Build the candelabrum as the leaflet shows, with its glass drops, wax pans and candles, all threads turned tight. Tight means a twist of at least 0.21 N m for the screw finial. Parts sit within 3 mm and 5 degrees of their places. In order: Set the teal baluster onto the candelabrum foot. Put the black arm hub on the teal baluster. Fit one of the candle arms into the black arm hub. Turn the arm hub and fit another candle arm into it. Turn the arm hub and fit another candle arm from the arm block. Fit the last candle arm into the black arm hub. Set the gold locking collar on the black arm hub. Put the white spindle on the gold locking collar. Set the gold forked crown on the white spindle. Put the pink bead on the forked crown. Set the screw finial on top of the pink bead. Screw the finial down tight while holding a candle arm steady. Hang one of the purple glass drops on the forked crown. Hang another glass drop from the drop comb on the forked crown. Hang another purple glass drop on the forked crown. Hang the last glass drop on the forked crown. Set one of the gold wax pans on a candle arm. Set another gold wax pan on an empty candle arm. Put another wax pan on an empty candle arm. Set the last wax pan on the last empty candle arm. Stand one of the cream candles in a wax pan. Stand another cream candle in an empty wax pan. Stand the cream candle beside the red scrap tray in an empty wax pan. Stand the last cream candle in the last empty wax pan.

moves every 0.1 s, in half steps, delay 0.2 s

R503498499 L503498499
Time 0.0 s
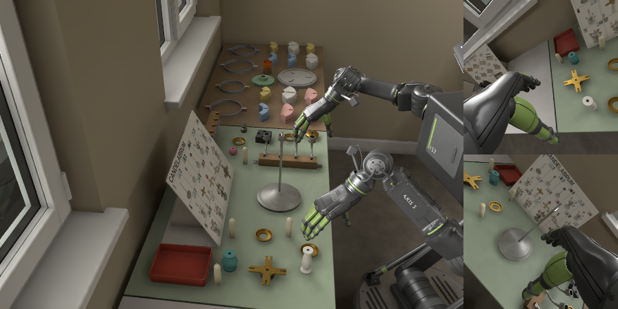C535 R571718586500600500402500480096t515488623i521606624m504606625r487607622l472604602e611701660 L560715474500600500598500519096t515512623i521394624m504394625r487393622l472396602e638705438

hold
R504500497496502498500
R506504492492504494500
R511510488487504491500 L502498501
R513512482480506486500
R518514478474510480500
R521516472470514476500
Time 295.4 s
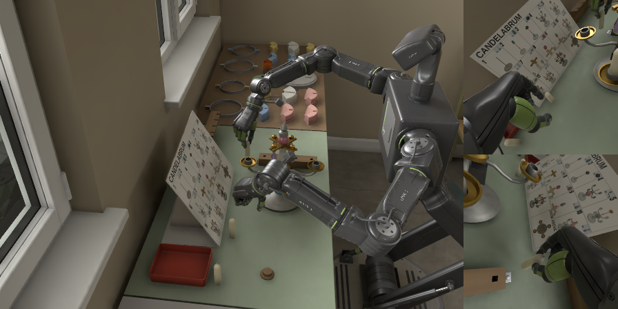C535 R515749626500600500438500421005t515534624i516563625m507544568r490540560l479540555e593689683 L513733514511598515578500438019t515477624i516430625m507457574r490459565l478461559e590707457

R551418465e521450506 L441532421488500510500
R553420462e521452504 L441532421489500508500
R558424460m500501498r500501499l500501498e521454502 L441534421489500508500
R563428456e521454499 L444534425491500509500
R566436453e520456497 L458536445492500507500
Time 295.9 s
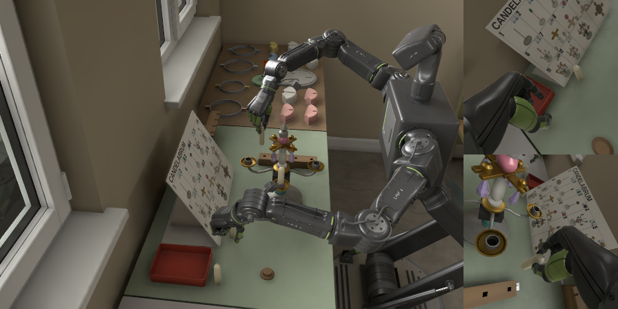C535 R529727616500600500438500421005t515534624i516563625m507544564r490541557l478541552e599673686 L495742492504600505578500438019t515477624i516430625m507457574r490459566l478461560e585708461

R567444451r499501499e520460497 L475534469495498506500
R558466460e512472495 L492522489
R540484473e507482495 L501504498
R522500488
R508508497
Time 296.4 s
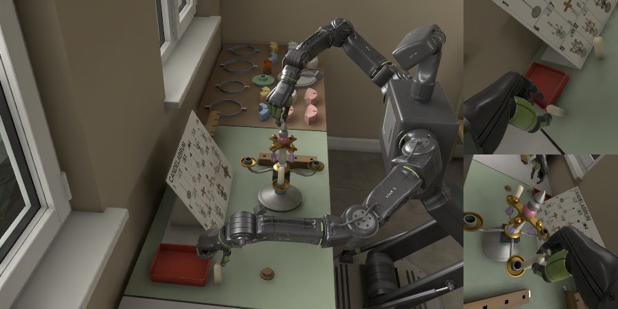C535 R544714605500600500438500421005t515534624i516563625m507545563r490542556l478542551e605662685 L487751481500600501579501438019t515477624i516430625m507457574r490459566l478461560e579709467

R502506501
hold
hold
hold
Rt503517494r500501500
L502498501
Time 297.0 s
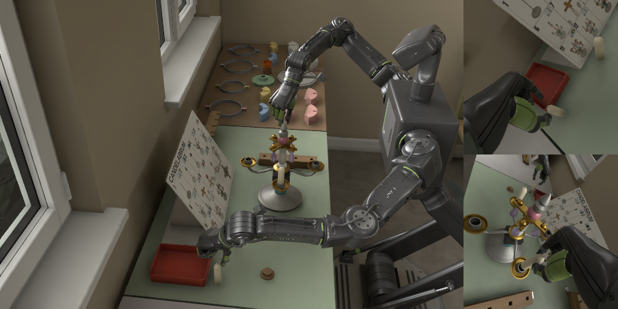C535 R547715603501600500438501421005t515534624i516563625m507545563r490542556l478542551e605662685 L487751481499600500579501438019t515477624i516430625m507457574r490459566l478461560e579709467

R503500504497500501500 L502502501
L501506503
R502500505497500501500 L501508503498500499500
R503500504 L502508501
R503502504496500503500 L502508501
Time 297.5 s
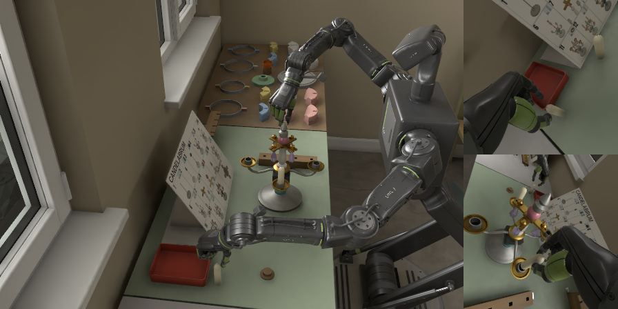C535 R547715604500600499438499421005t516534624i516563625m507545563r490543556l478542551e606662685 L487752481500600500579501438019t515477624i516430625m507457574r490459566l478461560e579710467

R504500504 L502508501
R504500506 L503508504
R502500505497500501500 L503508504
R503502504496500503500 L502508501
L502508501
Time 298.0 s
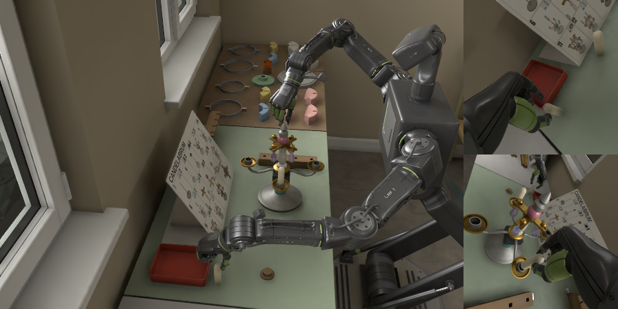C535 R547716604499600497438497421005t516534624i516563625m507545563r490543556l478542551e607663687 L487755481500600500579500438019t515477624i516430625m507457574r490459566l478461560e579711468

R503500504497500501500 L504508502
R504500504497500501500 L504508502
R504502504 L502508501
R503504504 L501508503
R502506501 L501508503
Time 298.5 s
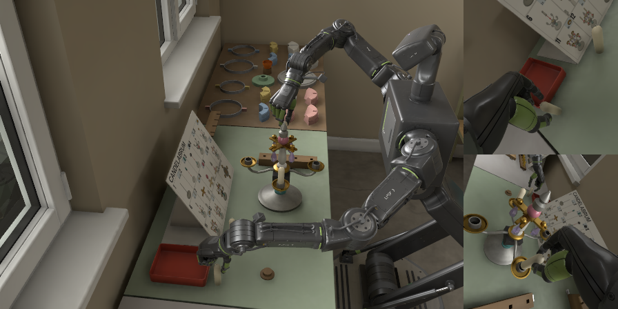C535 R547717605498600494438494421005t516534624i516563625m507545563r490543556l478542551e607665688 L487758480500600500579500438019t515477624i516430625m507457574r490459566l478461560e579712468

R502508501
R502508501
R502508501
R504508502
R504510502
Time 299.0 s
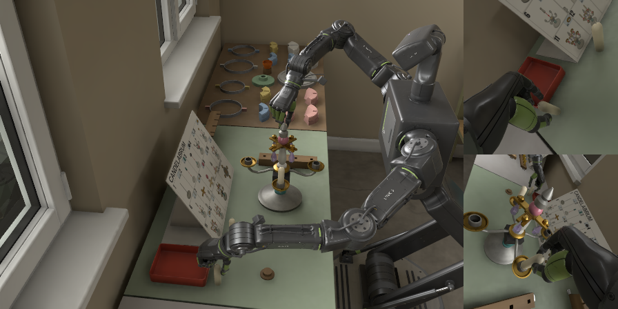C535 R547719605498600495438494421005t516534624i516563625m507545563r490543556l478542551e607666689 L487760481500600500579500438019t515477624i516430625m507457574r490459566l478461560e579713469

R501510503
R501510503
R502508501
R504508502
R504508502
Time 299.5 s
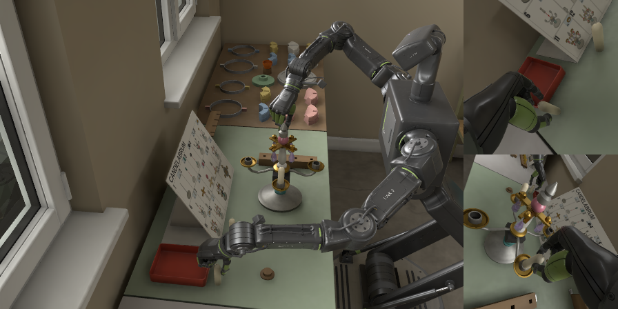C535 R547722605498600494438494421005t516534624i516563625m507545563r490543556l478542551e607667689 L487760481500600500579500438019t515477624i516430625m507457574r490459566l478461560e579713469

hold
R502500501t503517494
hold
hold
Rt502511497i501488497 L504498502t500495500i500505500
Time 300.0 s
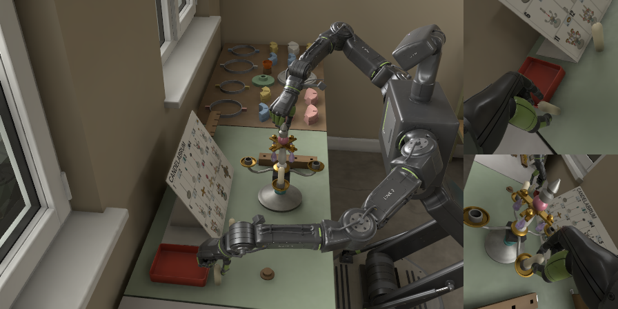C535 R547724605498600494438494421005t516534624i516563625m507545563r490543556l478542551e606667689 L487760481500600500579500438019t515477624i516430625m507457574r490459566l478461560e579713469

R504496502t500503499i500497499
Rt500498500i500501500 L504498502t500495500
R502494501t500497500i501503500 Lt500495500i500505500
R503478504t500492500i501506500m500500501r500500501l500500501e504490500 Lt500496500i500505500
R504462513t499479500i500520500m500499505r500498504l500498504e513488505 Lt500496500i500505500
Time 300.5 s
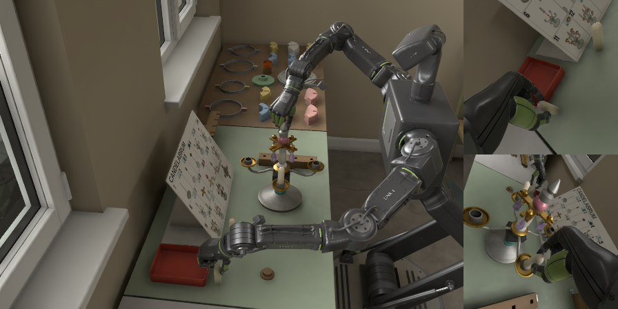C535 R547723605498600494438494421008t516532625i516564626m507545563r490543556l478542551e606667689 L487760481500600500579500438011t515472624i516435625m507457574r490459566l478461560e579713468

R507468548t499474500i499524500m500498507r500499503l500499503e533508528 Lt500498499i500503499
R512486582t499481500i498517500m500499507r500498506l501498505e551526546 Lt500491497i501509497m500500498r500500498l501500498
R513496603m500500506l501500503e561536551 L503494504t501485495i502514495m500500497r500500497
R514500606r500500504l500500503e562536545 L502490505t502483494i503516494m500500497l501500497
R514508601m500500503r500500502l500500502e559538539 L503474508m500500497r500500497
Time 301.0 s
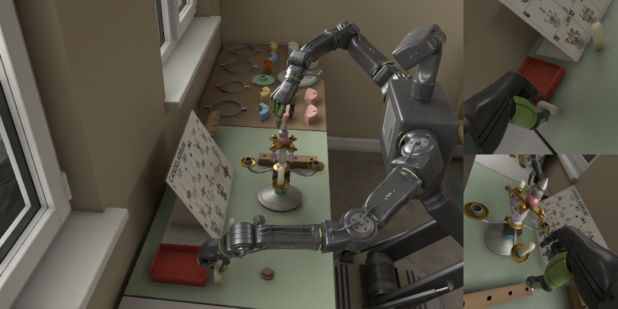C535 R548718617497600494438494422045t515506625i515589626m507543571r490541561l478540556e613669694 L487760481500600500579500438007t515469624i515438625m507456573r490459565l479461559e579713468

R514518592r500500502e552536531 L505456516t501484495m500500497r500500497l501500497
R512528569r500500502 L513446545m500500497
R507530544l501500501 L521444573m500500497r500500497l500500498
R503520520r500500501 L526442587m500500497l500500498
R502506505 L525442589
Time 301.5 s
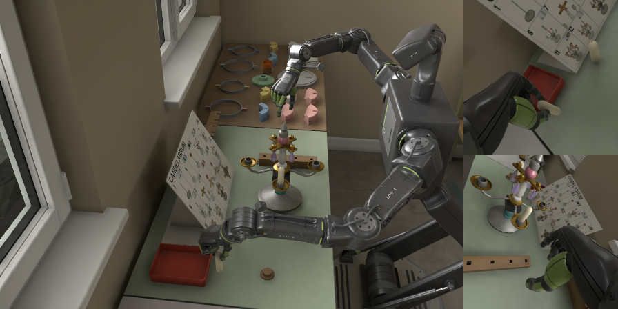C535 R551722640497600494438494421047t515504625i515589626m507543574r490541565l478540558e628678704 L489751488500600500579500438006t515468624i516439625m507456569r490460561l479461555e580711467

Rl500499501 L525442589m500500497r500499497l500499498
L524444590e487480507
L526446591
L526448591500502500500t502484495m500499498r499499499l500499499
R502496501 L525450593
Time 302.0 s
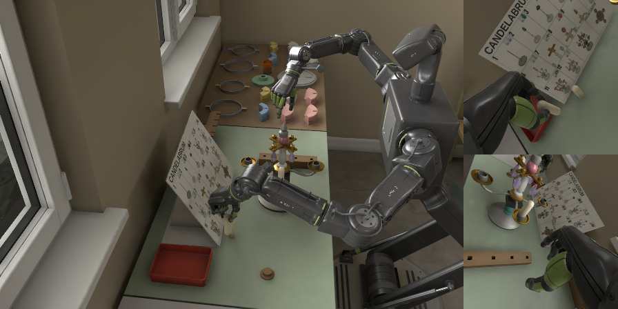C535 R551724641498600494438494421047t515504625i515589626m507543574r490540566l479539560e630680704 L495737510500600500579500438006t515468624i516439625m507456565r491459557l479460552e580707466

L525452593
L526456594r500499499l500499499
L527460597
L526464599
L526466599
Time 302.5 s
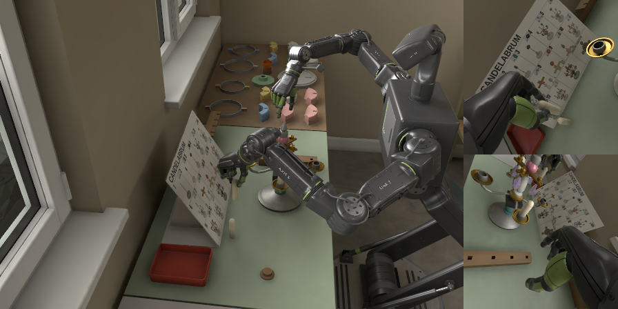C535 R551724642498600494438494421047t515505625i515589626m507543574r490540566l478539560e630680704 L502724538500600499578500438006t515468624i516439625m507455563r490458556l478458551e573704473

L528468599e466478554
L528470599
L526470599
L526472594
L523486579
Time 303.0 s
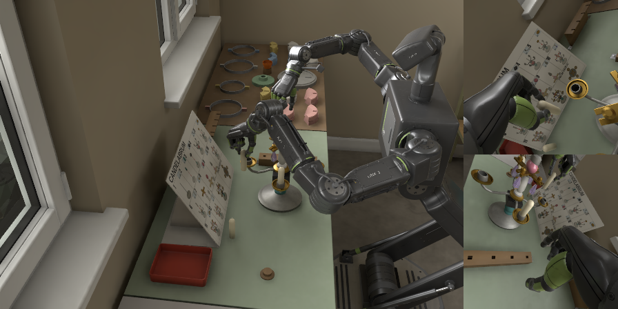C535 R551724642498600494438494421047t515505625i515589626m507543574r490540566l478539560e630681704 L509715565499600499578500438006t515468624i516439625m507455563r490457556l478458550e564699487

L518498558
L511506528502500501500
L504510506
L500508496
hold
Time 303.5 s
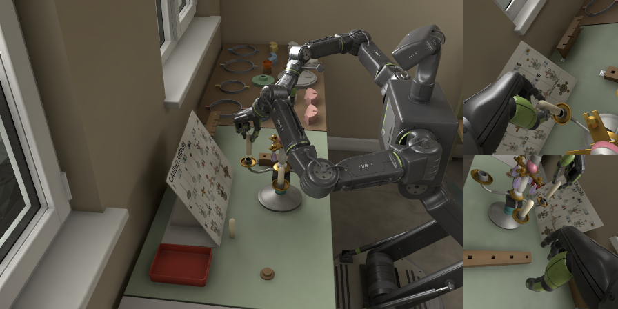C535 R551724642498600494438494421047t515504625i515589626m507543574r490540566l478539560e630680704 L514714581499600500578500437006t515468624i516439625m507455563r490457556l478458550e559697500

hold
hold
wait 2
R501498494 L503498495
L504498493
L503498495
